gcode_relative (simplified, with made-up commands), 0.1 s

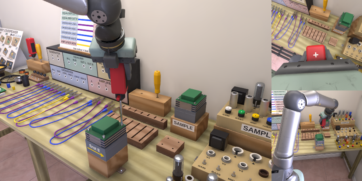R 486 -307 306, 44 24 -87, 47 -88 0, 42. Camera 22 -727 539, 72 56 -41, 61 -79 -3

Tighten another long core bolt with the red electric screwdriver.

G91 G1 X0.0 Y0.0 Z0.0 A0.0 B0.0 C0.0 S31.7
